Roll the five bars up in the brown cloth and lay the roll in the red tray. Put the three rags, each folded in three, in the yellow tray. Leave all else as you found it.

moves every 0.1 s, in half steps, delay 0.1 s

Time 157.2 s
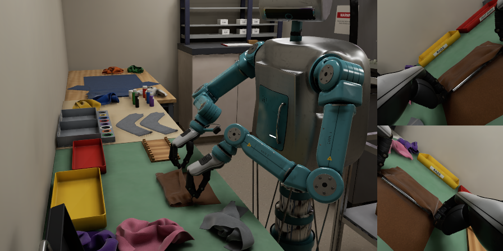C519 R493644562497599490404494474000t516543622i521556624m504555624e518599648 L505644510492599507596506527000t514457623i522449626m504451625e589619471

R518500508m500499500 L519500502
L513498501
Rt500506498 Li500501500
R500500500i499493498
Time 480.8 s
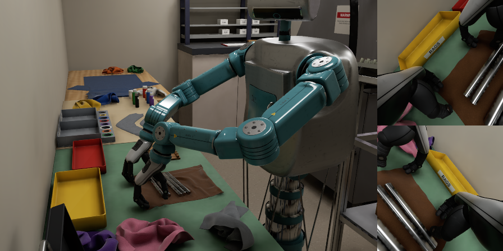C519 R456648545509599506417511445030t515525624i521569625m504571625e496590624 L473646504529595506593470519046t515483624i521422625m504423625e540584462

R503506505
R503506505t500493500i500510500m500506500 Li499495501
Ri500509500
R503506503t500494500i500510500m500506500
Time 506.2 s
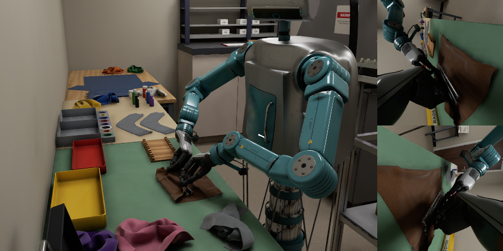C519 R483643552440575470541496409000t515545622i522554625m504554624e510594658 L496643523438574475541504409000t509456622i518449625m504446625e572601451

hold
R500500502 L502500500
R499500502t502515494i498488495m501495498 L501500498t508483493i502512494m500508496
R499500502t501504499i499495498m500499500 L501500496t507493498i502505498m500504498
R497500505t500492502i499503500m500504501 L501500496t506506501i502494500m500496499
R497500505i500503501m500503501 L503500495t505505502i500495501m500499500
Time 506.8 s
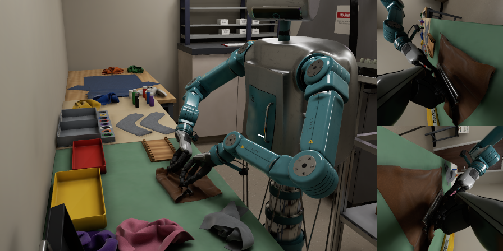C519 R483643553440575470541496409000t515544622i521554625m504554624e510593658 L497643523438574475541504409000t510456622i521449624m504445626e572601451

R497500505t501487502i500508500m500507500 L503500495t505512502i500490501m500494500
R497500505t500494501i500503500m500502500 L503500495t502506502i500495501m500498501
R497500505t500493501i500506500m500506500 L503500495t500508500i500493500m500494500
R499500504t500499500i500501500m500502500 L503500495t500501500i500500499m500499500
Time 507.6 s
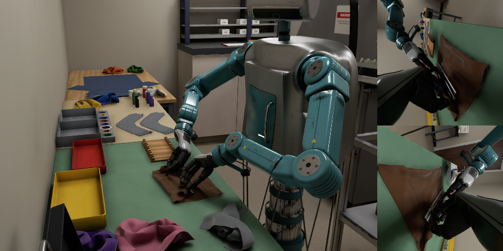C519 R483643555440575470541496409020t515529624i521564625m504565625e511592660 L498642521438574475541504409018t515470625i521436625m504436626e574600449

R518482508t500494500i500506500m500505500 L519482504500500498500t500506500i500495500m500495500
R521478509501500498500t500499500i500501500m500501500 L522480505501500496500t500501500i500500499m500500499
R523478511504502493500t500495500i500505500m500505500 L522478505504500491500t500505500i500495500m500494500
R521480511505504486500t500499500i500501500m500501500 L519480504507500486500t500500499i500499500m500499500e491478488
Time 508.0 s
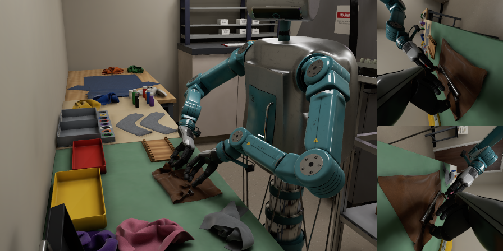C519 R486639557441575471541497409028t515525624i521569625m504569625e512591662 L502639521439575475541503409026t515474625i521433625m504433625e575599448

R516482515507504478500t500496500i500504500m500504500 L516484500509500479500t500505500i500495500m500494500e484472485
R512484518510506473500t500499500i500501500m500501500 L514486499512500474500t500501500i500499500m500499500
R512488518513508470500t500496500i500503500m500503500 L512486497513500470500t500505500i500496500m500496500
R512488518513508468500t500499500i500501500m500501500 L509486496515500468500t500501500i500499500m500499500
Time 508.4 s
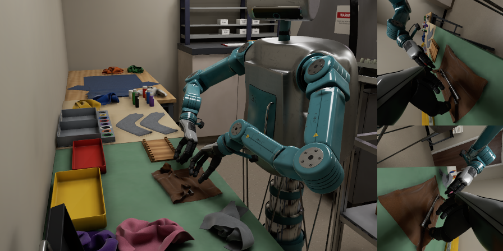C519 R491635560452584477537496407034t515522624i521572625m504572625e510587664 L506635522450585480542504409033t515477624i521429625m504429625e573594445

R513488520512508466500t500497500i500503500m500503500 L509488496515500468500t500504500i500496500m500497500
R511488520511508467500t500499500i500501500m500501500 L509490496515500470500t500501500i500499500m500499500
R511488520511508467500t500497500i500502500m500502500 L509490496515500470500t500503500i500497500m500497500
R511488520511508467500t500498500 L511488495515500468500t500501500i500499500m500499500
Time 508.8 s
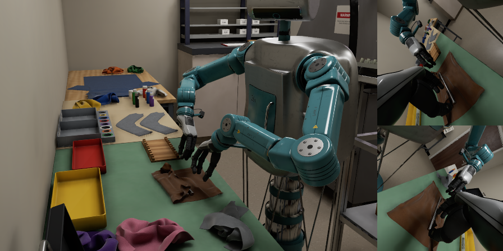C519 R494633565472595487531496405039t515520624i521574625m504574625e507582664 L509633521471595490543504410038t515480624i521426625m504426625e570587442

R511488518511506467500t500497500i500502500m500502500 L512488497515500468500t500503500i500498500m500498500
R511490518509506467500 L510490498515500468500
R507492513507506476500e494486501 L506494499511502477500
Li500499500m500499500
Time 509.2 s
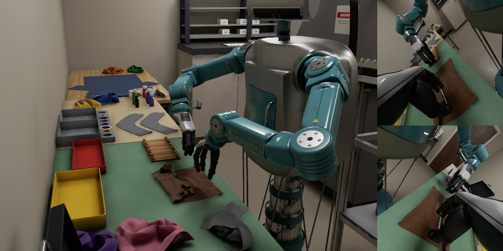C519 R498631569496600495525496403043t515518624i521576625m504576625e506579664 L512631521494600501544503410042t515482624i521425625m504424625e567583441

L502498500
hold
L500500500
R496500499 L496502499500498500500
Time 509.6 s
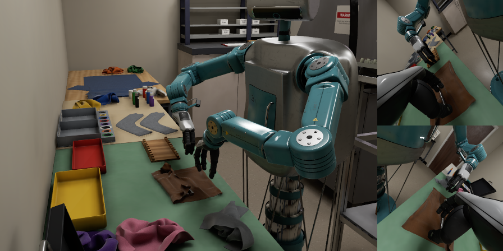C519 R498630570501600497523497403044t515517624i521576625m504576625e505578664 L513630521499600503543504410044t515483624i521424625m504424625e567583441

R487502497t500502500i500499500m500499500 L491502496t500499500i500501500m500501500
R467504489500502500500t501504500i500498500 L474502488500494500500t500497500i500502500
R446504480t500501500i499500500 L458504477500490500500t500499500i500501500
R426506477500504500500t500502500i500499500 L444506470500486500500t500498500i500501500m500501500
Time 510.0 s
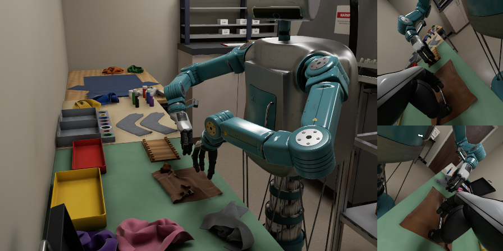C519 R495631569501600497523497403042t515519624i521575625m504576625e504578662 L511631520499600503545504411042t515482624i521425625m504424625e566583441

R417508473t501507499i500495500m500497500 L437508468500484500500t501492499i500505499m500503499
R417506473500504502500t500502500i500497500 L439508469500486500500t500497500i500503500m500503500
R425506477500506502500t500505500i500497500 L444506470500488500500t500494500i500504500
R444504482t500498500i500501500 L458504477498490500500t500502501i500498501m500500501
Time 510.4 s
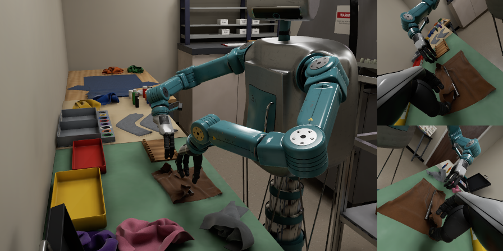C519 R478632563501600497520497402034t516523624i521572625m504573625e499580652 L498632513499600503554503416034t516476624i521428625m504427625e563583443

R467502489i500500501m500499500 L476502487499494502500i500499500m500501500
R486500495t500498500i500501500 L490502494i500499500
R496500499 L497502497500498500500t500501500
hold
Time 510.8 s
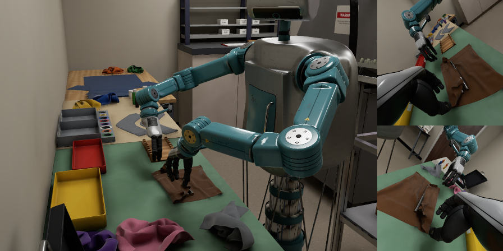C519 R470633561501600497519497402035t515522624i521572626m504572625e497581647 L492633510498600503558503418035t515478625i521428625m504428625e561583444

hold
R502502500500504500500i500499500 L500500502500498500500
R504502499500508500500i500501500 L501500504500496500500i500501500
R508502498500514500500i500499500 L502500508500490500500e500496498
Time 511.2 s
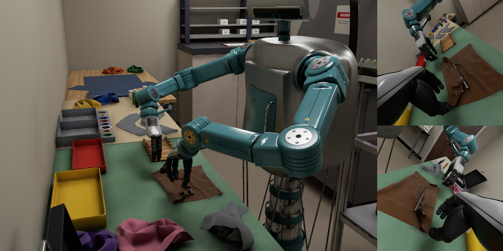C519 R469633561500600497517497402035t515522624i521572625m504572625e497581647 L491633510498600503559503419035t515478625i521428625m504428625e561583444

R510502498500522500500 L503502512498484500500m500501500
R514502497502528500500t500504500i500497500m500499500e504492518 L503502514498478500500
R516502496502530500500t500501500i500499500 L504504516500476498500t500498500
R514500497502532500500t500503500i500498500m500499500 L504504516500476498500t500499500
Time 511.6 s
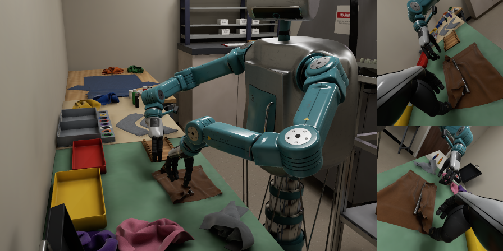C519 R472633560500600498502498400034t515523624i521571625m504572625e498580650 L492633512498600502568503426034t515478625i521429625m504429625e561583444

R516502496502532500500t500499500i500500501 L504502516498476499500
R515502494502532500500i500501500 L504502516498476499500i500501500
R515504494502532500500i500501500 L504504516500478498500m500501500
R513504495500530500500 L504506516500478500500
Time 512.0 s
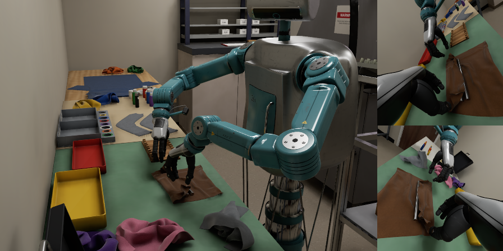C519 R475634559500600499479499402032t515524624i521570626m504571625e499580652 L493634515499600500580501440033t515477625i521429625m504429625e561586446

R512508497500526500500 L503510514500480500500
R508518498500518500500 L502520508498488499500
R506528499502510500500 L501528506498494499500
R502532500502506500500 L500532502500496500500
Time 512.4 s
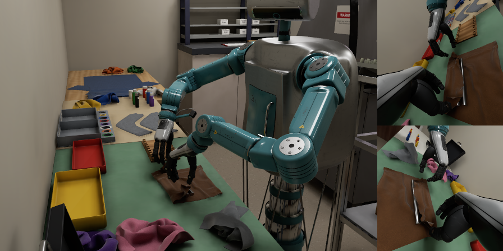C519 R477636558500600499461499408033t515523624i521571625m504571625e500584652 L493637518500600500587500451032t515477625i521430625m504430625e560590449

R500532500 L500530500
R500522500 L502522500
R500512500 L500512500
R500506500 L500506500
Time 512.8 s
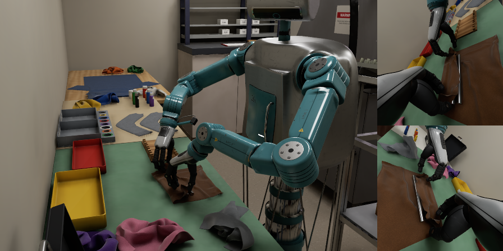C519 R477642558500600500458500409033t515523624i521571625m504571625e502587651 L494642518500600500588500453032t515477625i521430625m504430625e561593450

hold
hold
hold
Rt500504500i500495500m500495500 Lt500494500i500504500m500505500
hold
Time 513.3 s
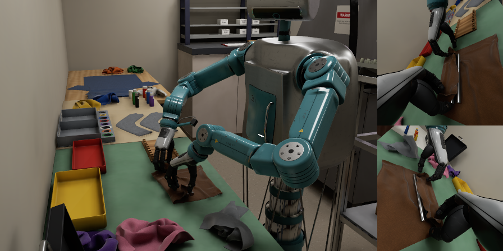C519 R477643558500600500458500409032t515523624i521571625m504570625e502587651 L494643518500600500588500452032t515477625i521430625m504430625e561593450

Rt500504500i500495500m500495500 Lt500494500i500504500m500505500
Rt500503500i500494500m500495500 Lt500495500i500504500m500505500
Rt500503500i500495500m500495500 Lt500495500i500504500m500505500
Rt500503500i500494500m500495500 Lt499495500i500504500m500505500
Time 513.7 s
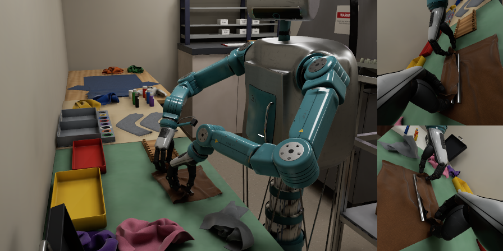C519 R477643558500600500458500409021t516528624i521564626m504564625e502587651 L494643518500600500588500452019t516470625i521435625m504437625e561593450

Rt500504500i500494500m500495500 Lt499495500i500505500m500505500
Ri500494500m500495500 Lt500495500i500505500m500505500
Rt499504500i500494500m500495500 Lt500495500i500505500m500505500
Rt499504500i500494500m500495500 Lt500494500i500505500m500505500
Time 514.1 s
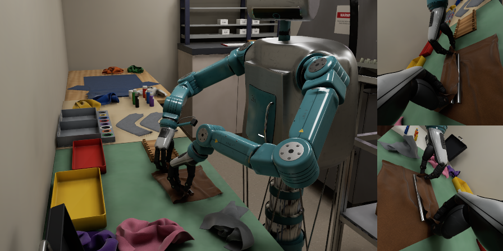C519 R477643558500600500458500409010t516532624i521557626m504557625e502587651 L494643518500600500588500452007t515464625i521441625m504443625e561593450

Rt500504500i500494499m500495500 Lt500494500i500505500m500505500
Rt500504500i500493499m500495500 Lt500493500i500505500m500505500
Rt500504500i500494499m500495500 Lt500494500i500505500m500505500
Rt500504500m500495500 Lt500494499i500506499m500506499
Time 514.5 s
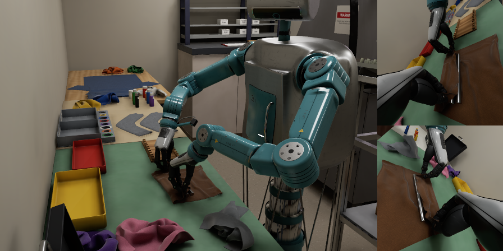C519 R477643558500600500458500409000t515536624i521550625m504551625e502587651 L494643518500600500588500452000t515459626i521445626m504448626e561593450

Rt500505500m500496500 Li500508498m500505499
Rt500503499m500499499 Lt501491497i499505498m500502498
Rt501510497i499494497m500498498 Lt501485495i499508497m500504497
Rt502516495i498490496m500496498 Lt502479493i498511496m501506497
Rt502520493i498488495m501495498 Lt502478492i498513495
